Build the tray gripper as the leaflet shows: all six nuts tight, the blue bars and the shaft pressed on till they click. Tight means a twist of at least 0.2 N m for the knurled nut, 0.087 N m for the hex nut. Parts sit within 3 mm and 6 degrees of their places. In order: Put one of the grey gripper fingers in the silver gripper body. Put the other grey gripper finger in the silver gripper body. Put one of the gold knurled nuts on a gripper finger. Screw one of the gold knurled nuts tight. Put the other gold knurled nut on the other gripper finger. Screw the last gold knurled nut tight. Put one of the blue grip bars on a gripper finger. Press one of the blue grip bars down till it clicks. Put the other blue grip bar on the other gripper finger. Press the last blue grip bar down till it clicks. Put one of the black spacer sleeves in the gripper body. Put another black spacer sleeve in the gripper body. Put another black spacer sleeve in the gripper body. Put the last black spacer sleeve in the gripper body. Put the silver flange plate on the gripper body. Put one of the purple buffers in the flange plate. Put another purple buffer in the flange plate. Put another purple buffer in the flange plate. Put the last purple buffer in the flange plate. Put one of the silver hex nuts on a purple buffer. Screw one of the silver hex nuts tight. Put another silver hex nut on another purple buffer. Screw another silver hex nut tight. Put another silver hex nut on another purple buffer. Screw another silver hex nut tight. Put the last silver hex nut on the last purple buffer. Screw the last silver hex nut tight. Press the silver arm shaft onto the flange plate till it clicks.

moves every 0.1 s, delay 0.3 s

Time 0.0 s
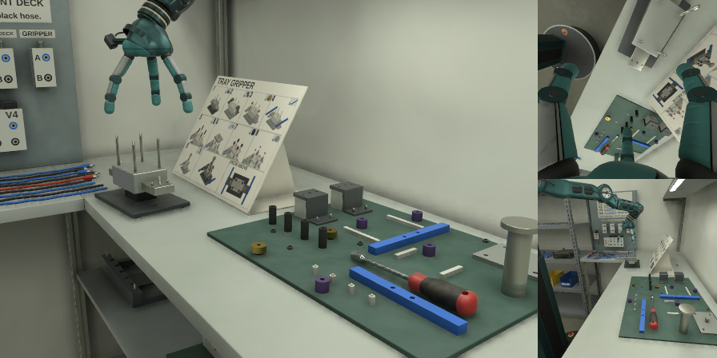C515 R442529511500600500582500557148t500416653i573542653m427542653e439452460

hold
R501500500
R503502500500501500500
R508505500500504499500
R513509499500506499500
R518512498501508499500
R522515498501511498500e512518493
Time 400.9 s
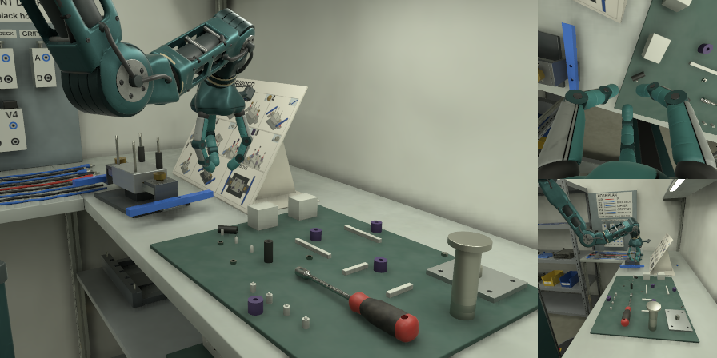C515 R479555487500600501538501408031t500476653i520512652m480512652e449510419

R501516499
hold
R500500500
hold
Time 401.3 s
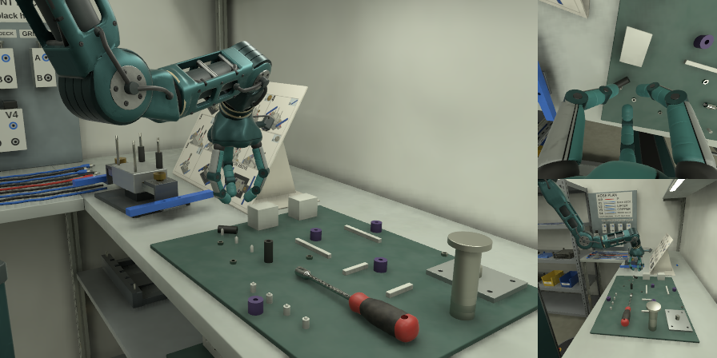C515 R485567482499600500533500406031t500476653i521512652m480512652e449512414

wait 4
Ri505503500
hold
Ri505503500
Ri506503500
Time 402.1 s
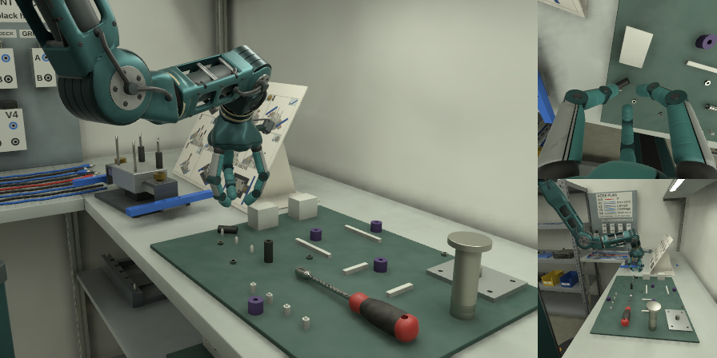C515 R485568482500600500533500406031t500476653i521512652m480512652e449512414

Ri506504500
Ri506504500
Ri507504500
Ri507504500
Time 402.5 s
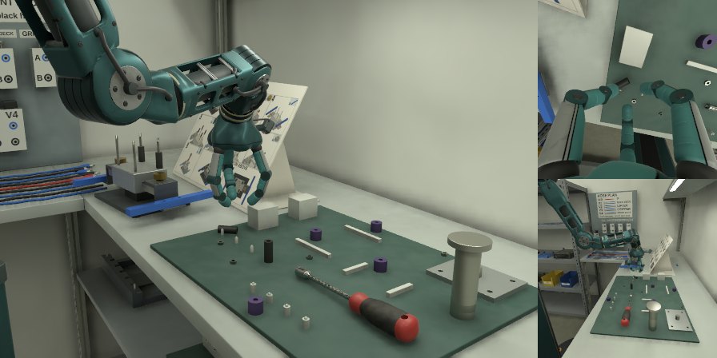C515 R485568482500600500533500406036t500476653i527516652m480512652e449512414

Ri507504500
hold
hold
hold
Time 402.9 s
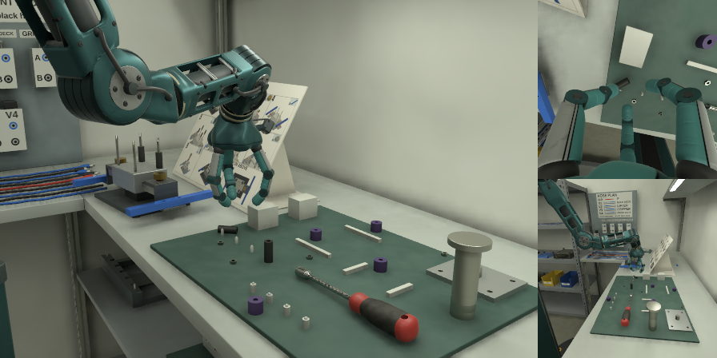C515 R485568482500600500533500406042t500476653i535520653m480512652e449512414

R501507500
R502514500500501499500
R502520499500502499500
R502521499500502500500
R502518499500502500500
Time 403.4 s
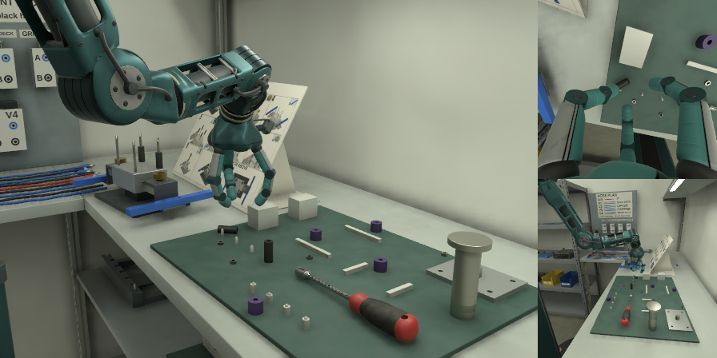C515 R485569482500600500533500406045t500476653i538522652m480512652e449512414

R501513500
R500511500
R500510500
R500510500
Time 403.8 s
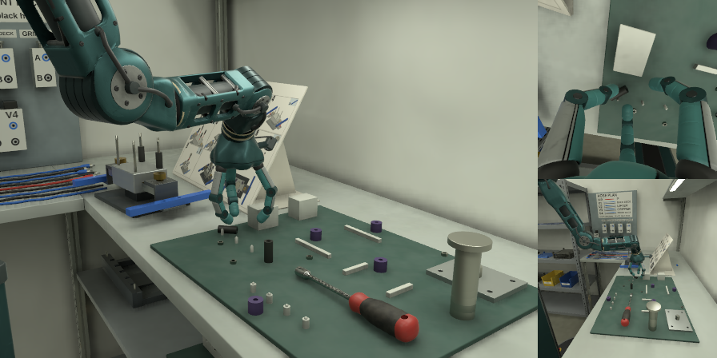C515 R486577481500600500530500405045t500476653i538522652m480512652e450512414

R500509500
hold
hold
R500501500
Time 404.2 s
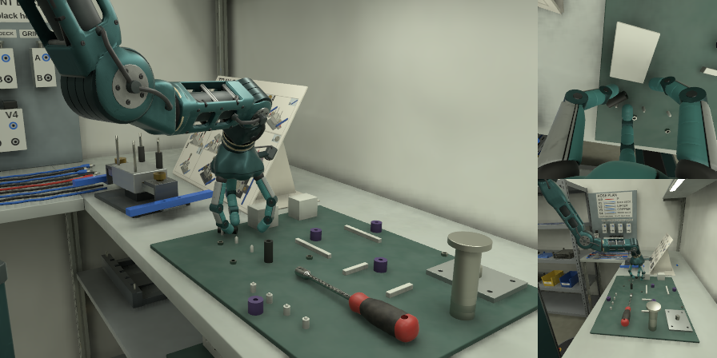C515 R486581481500600500530500405045t500476653i538522652m480512652e450511414

hold
Rt500505501m504498501
Rt500507500m506497499
hold
Rm507496498
Rm507496498
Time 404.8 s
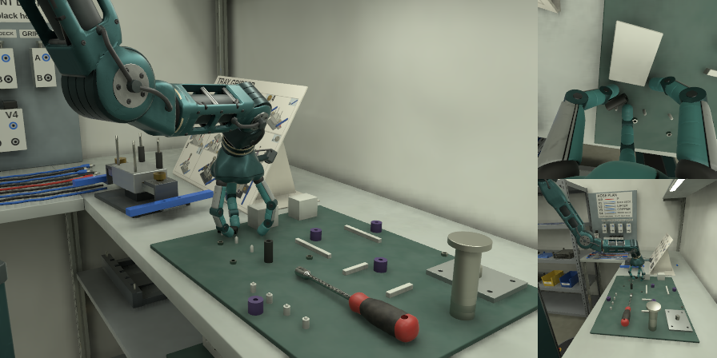C515 R486582482500600500530500405044t500477653i538522652m480512652e450511415

Rm506496498
Rm507496497
hold
Rm505497498
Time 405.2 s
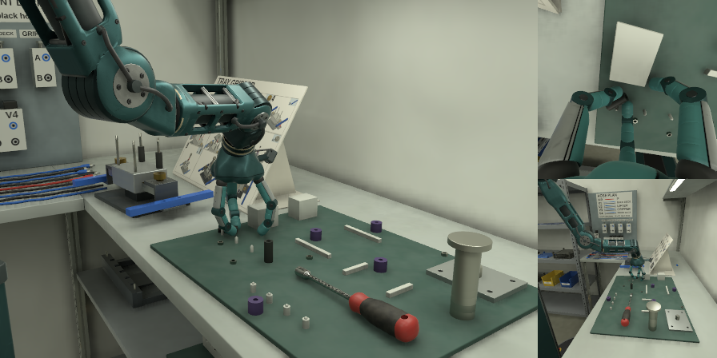C515 R486582482500600500530500405035t500483653i538522652m487508651e450511415

Rm504498499
Rt500502500
hold
Rm503497498
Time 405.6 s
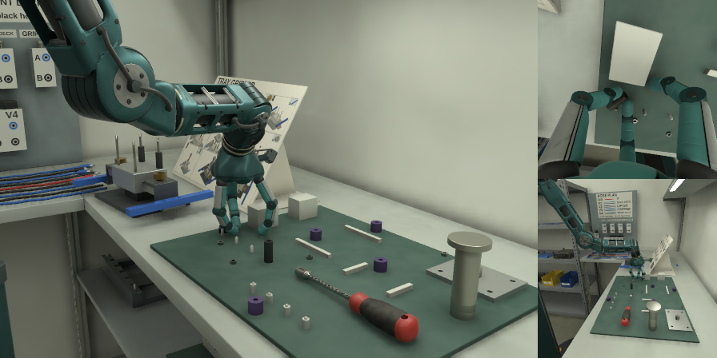C515 R486582481500600500530500405034t500482653i538522652m489506651e450511415

R500500500m503497498
R500492500m503497498
R500482500m503497498
R500476500t500503499m502497499
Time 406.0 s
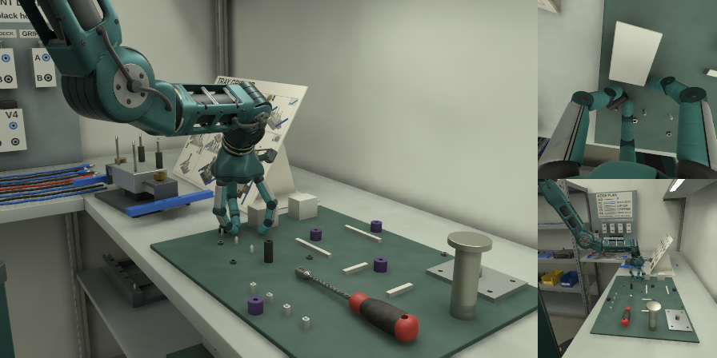C515 R486582481500600500530500405034t500482653i538522652m489506651e450511415

R500475499m502497499
R499476500m501497499
R500478500m502497499
R500486500m502497499
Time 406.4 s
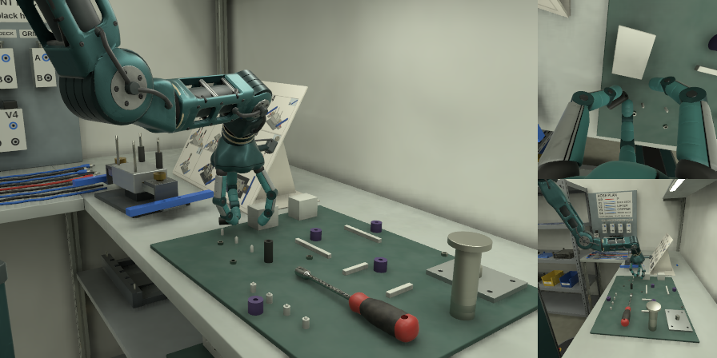C515 R486576482500600500530500405034t500482654i538522652m489506651e449512414

hold
hold
hold
R497503498498499497500
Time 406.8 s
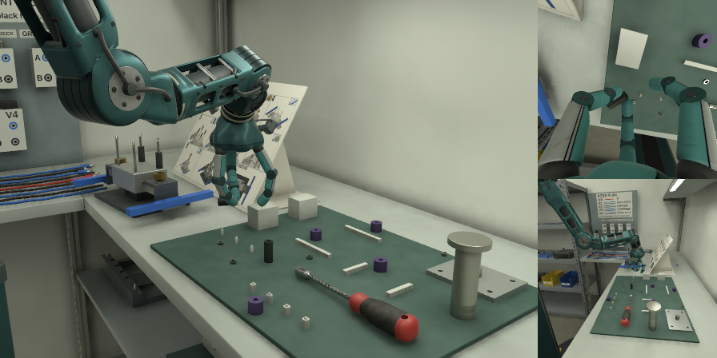C515 R486568481501600500530500405034t500482654i538522652m489506651e449512413

R493506495495499494500
R489509491492499491500
R487509488491498487500
R487508486491498485500
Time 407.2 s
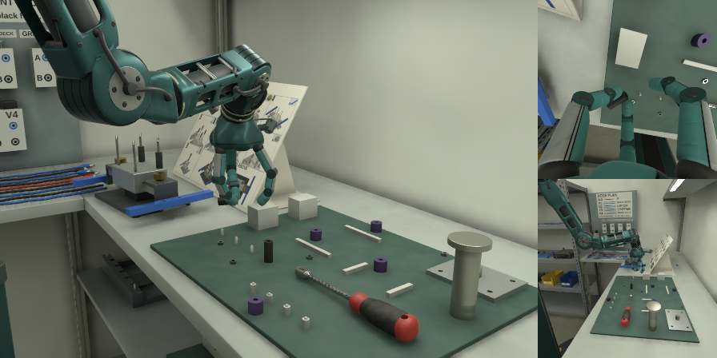C515 R486568481502600499530499405034t500482654i538522652m489506652e449512413

R489505487491498484500
R491501487492498484500
R492499487493498484500
R493496487495498483500
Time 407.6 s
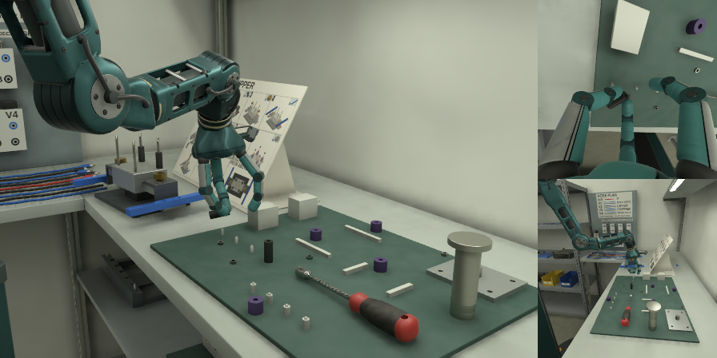C515 R481572476518597487531482407034t500482654i538522652m489506652e442515410

R494494488496498482500
R495492489497498483500
R496493490497498483500
R496498492498497482500
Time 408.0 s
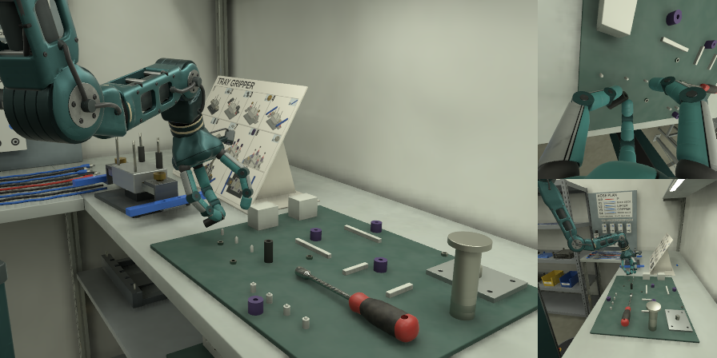C515 R479571470541589479527466410034t500482654i538522652m489506652e435517406

R496502495500496482500
R496504496501494483500
R496503498501493484500
R494502500502491485500
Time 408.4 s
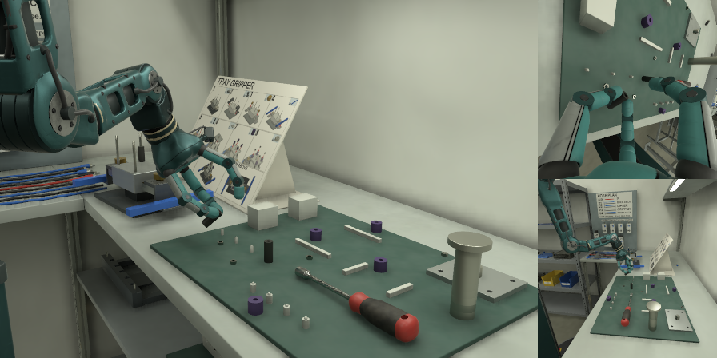C515 R477568466563575477520456412034t500482654i538522652m489506652e430518400

R493501501503490485500
R491500503503489486500
R490500504503488487500
R488499505503487488500
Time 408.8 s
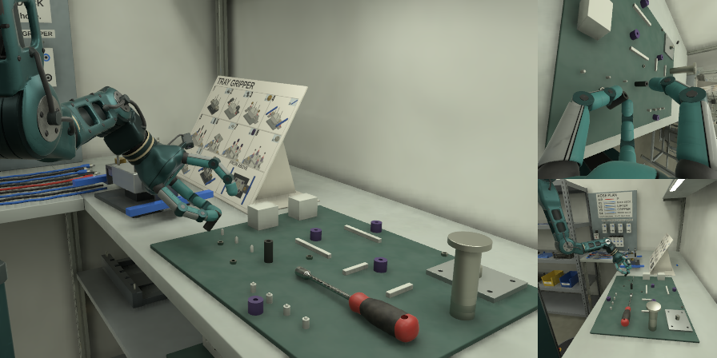C515 R476569466580558485518453413034t500482654i538522652m489506652e428519394

R487499504503487489500
R485498505503486489500
R485499505502486490500
R486500505502488492500
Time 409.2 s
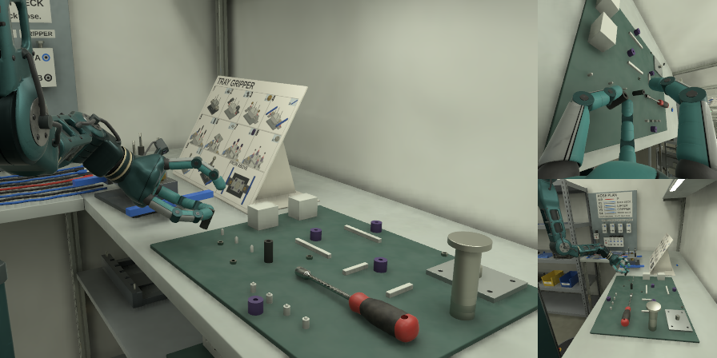C515 R472568468591542502524453415034t500482654i538522652m489506652e427519388

R490500503501491495500
R494500502501495498500
hold
hold
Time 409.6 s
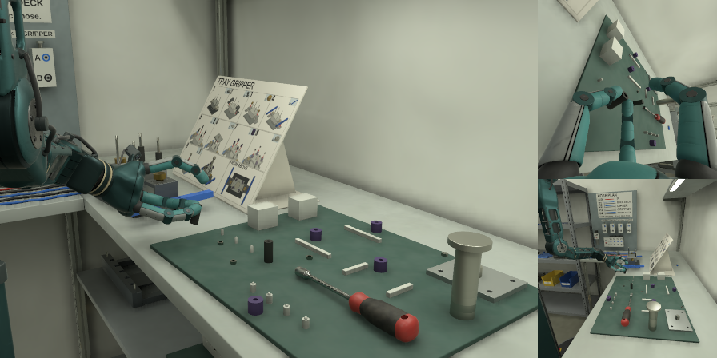C515 R466567471594528521533452419034t500482654i538522652m489506652e428519383

hold
R501505499
R501511499
R501514500
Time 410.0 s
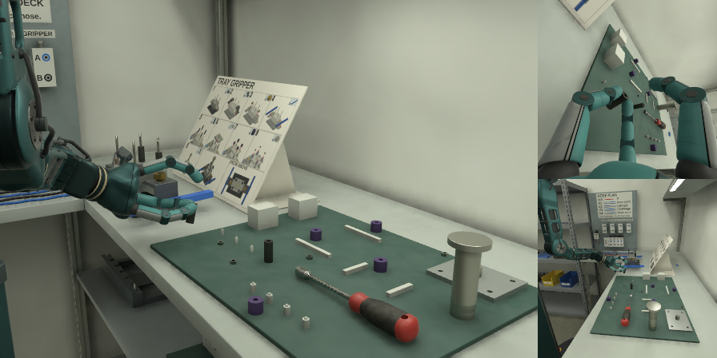C515 R465567471593526525535452420034t500482654i538522652m489506652e428519382

R500513501
R500513500
R500510500
R500494500
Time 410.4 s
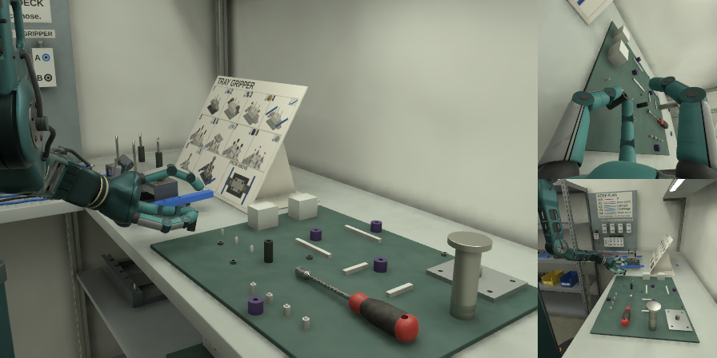C515 R465572471593526525535452420034t500482654i538522652m489506652e428519383

R499479500
hold
R500496500
R501504500
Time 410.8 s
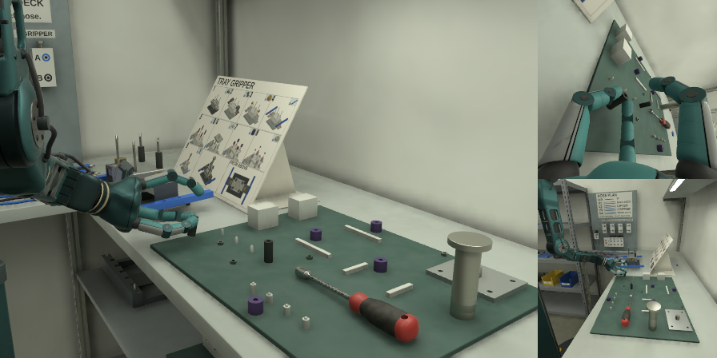C515 R465572471593526525535452420034t500482654i538522652m489506652e428519385

R501506501
R500507500
R500506500
R500506500
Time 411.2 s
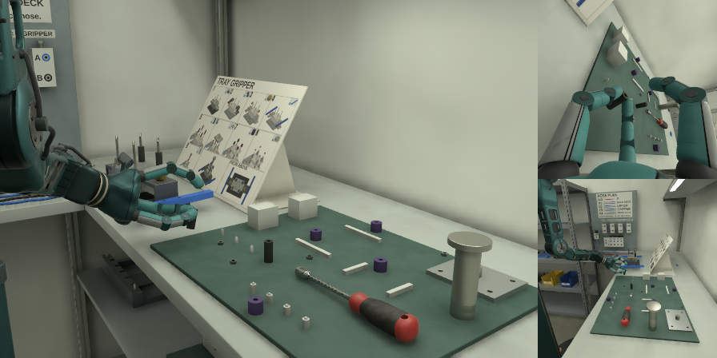C515 R465570471593526525535452420034t500482654i538522652m489506652e428519383

R500505500
R500506500
R500506500
R500506500
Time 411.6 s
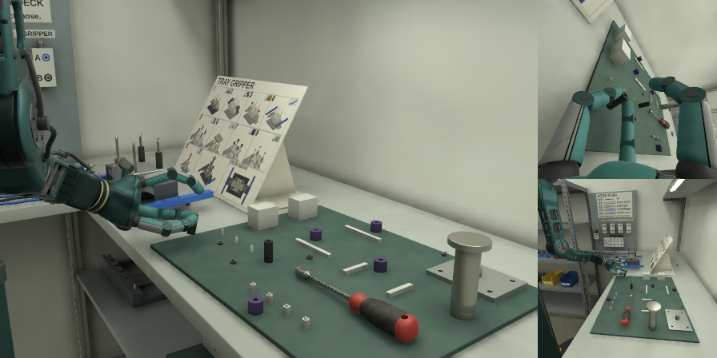C515 R465573471593526525535452420034t500482654i538522652m489506652e428519384

R500506500
R500506500
R500506499
hold
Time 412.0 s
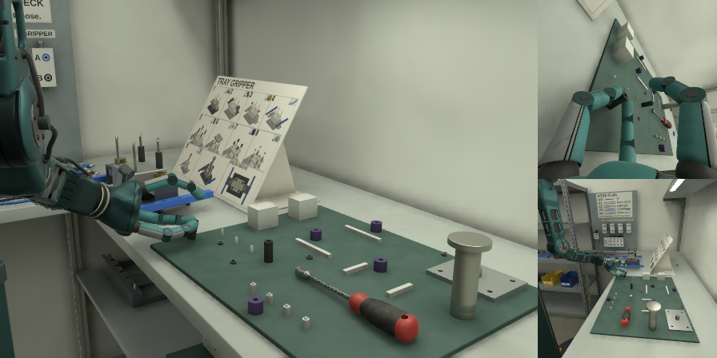C515 R465575471593526525535452420034t500482654i538522652m489506652e427519385

R500502500499500500500
Rt500502500m503498499
Rt500503500
Rt500494499m496502500
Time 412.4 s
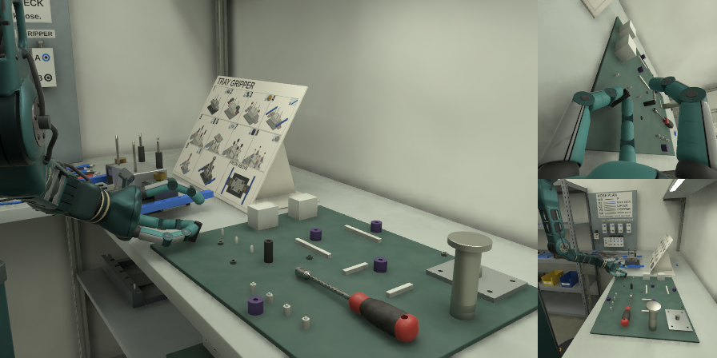C515 R465577471593526525535452420032t500483653i538522652m490506651e427519386

Rt500495499
hold
Rt500493499m496502499
Rt500495500m495503501
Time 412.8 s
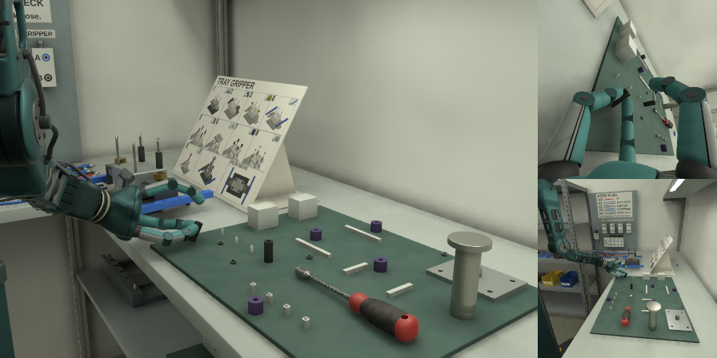C515 R465577471593526525535451420034t500482653i538522652m489506651e427519387

hold
hold
Rm499500501
hold
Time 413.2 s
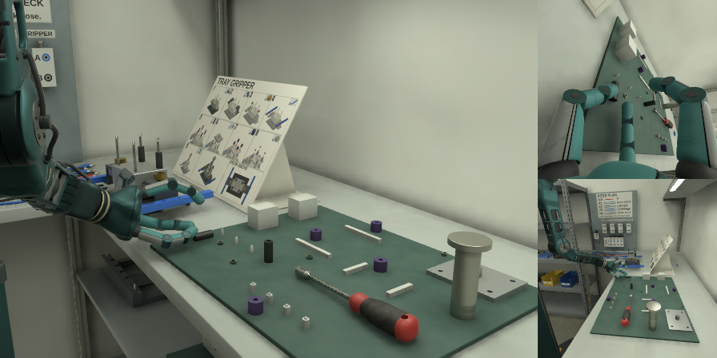C515 R465577471593526525535451420042t500475652i538522652m484509651e427519387

hold
R498496499
R495493498
R493491498
R494491498
R498495499
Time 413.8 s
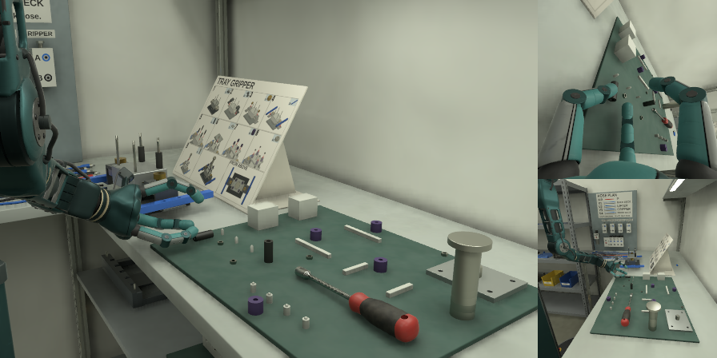C515 R464576471593526525535452420044t500474653i538522652m483510652e427519386

R502498500
R500493501
R495487499
R491483498
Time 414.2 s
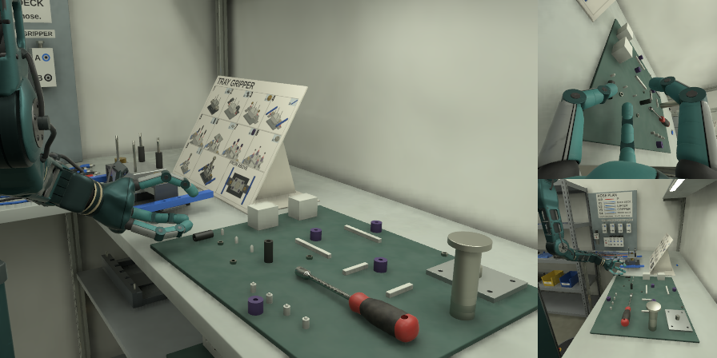C515 R463573470593526525535451420044t500474653i538522652m483510652e428519384

R491482497
R492482498
R493484498
R495490499
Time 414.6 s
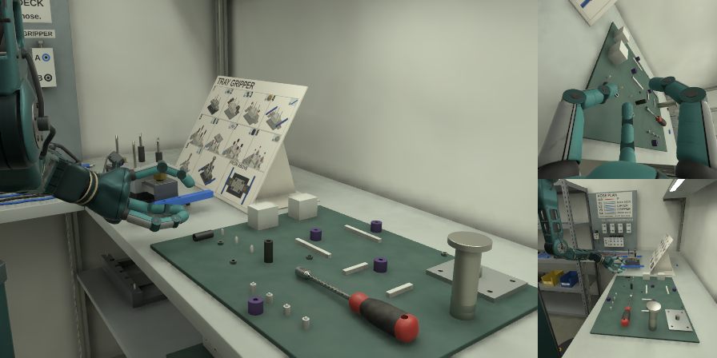C515 R460568470593526525536452420044t500474653i538522652m483510652e428519382

hold
hold
hold
R503500499501503502500t500504500i495497500m498501500
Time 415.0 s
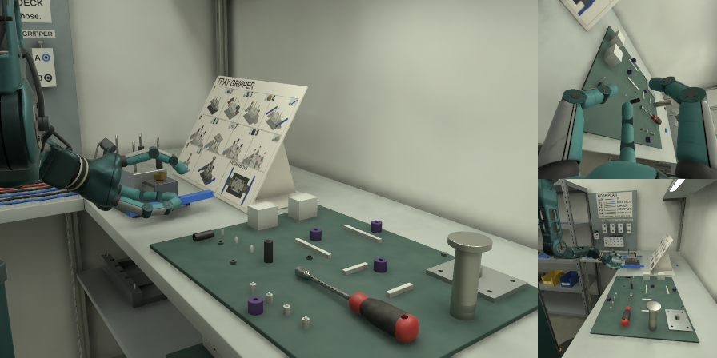C515 R458563469593527525535451420044t500474653i538522652m483510652e429519380

R506500498501506505500i490494500
R509500496501510508500t500503500i490494500
R511501495501513511500i489494500
R511501494502514513500i490494500
R510501494502513513500t500503499i497499499m503498499
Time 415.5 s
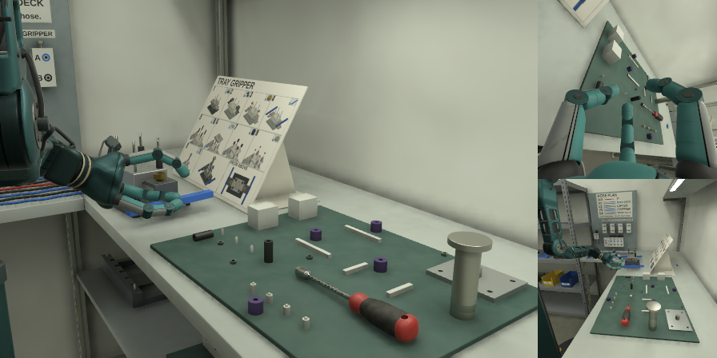C515 R460563468593530520533454418038t500477653i533519653m481511652e429519381

R508500494502513513500t500510496i491495495m512493494
R507500495502513514500t500499500i497498500m499500500
R505499496503512515500t500501499i495497499m502499499
R504499497503511514500t500494502i499500502m493504503
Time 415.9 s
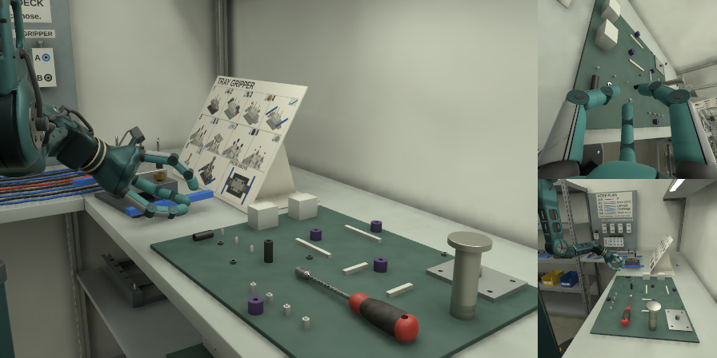C515 R464564465588546504524461411030t500479652i524514652m482510652e428519383

R503498497503511514500i499500501
R502497498503511515500
R501496500504511516500i500500501
R501497501504510515500
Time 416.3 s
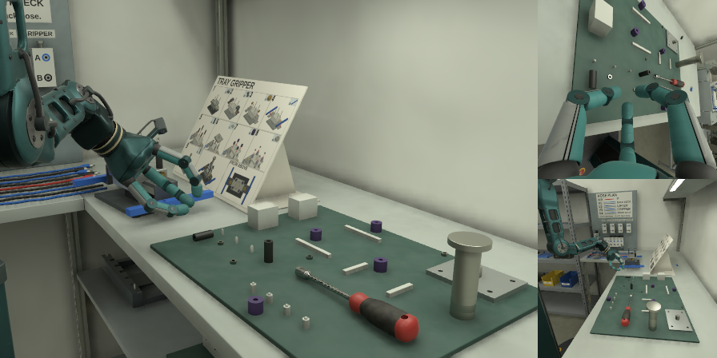C515 R465564463577564492516469406025t500480651i519511651m483510651e427519385

R501501501504510515500
R500506503505509515500
R500507504505509515500
R500507505506509515500
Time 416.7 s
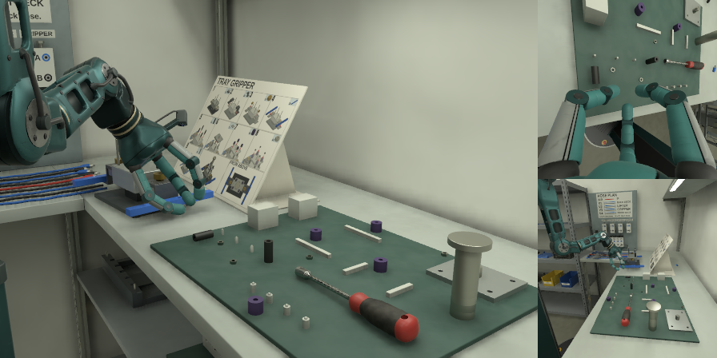C515 R465564463559580486507477403028t500478652i519511653m481511652e427519388

R500506506506510515500
R500504506506510515500
R500502507507509515500
R501501508508509515500
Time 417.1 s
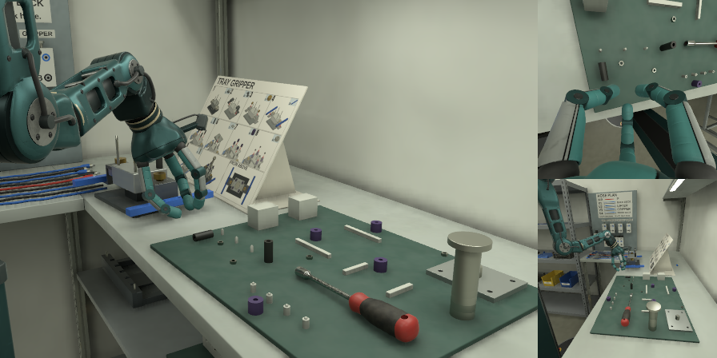C515 R465567465538591486498486401028t500478652i519511653m481511652e428519391

R502499509508509514500
R502497508507509514500
R502496507506507512500
R502497505505505508500
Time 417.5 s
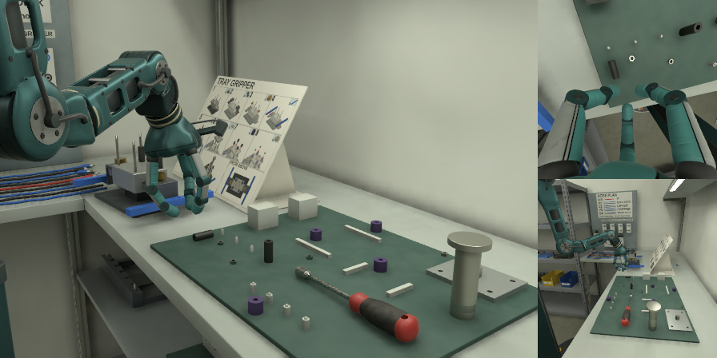C515 R464568468516598492487494401028t500478652i519511653m481511652e430519393

R501498503503503504500
hold
hold
hold
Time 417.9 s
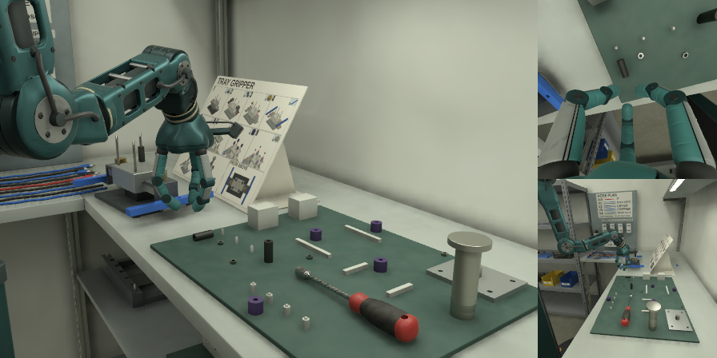C515 R465567471501600500478500402028t500478652i519511653m481511652e431519395

R501502501500494500500
R503503502500487500500
R505503503500483500500
R505503503500481500500
R504504503500480500500
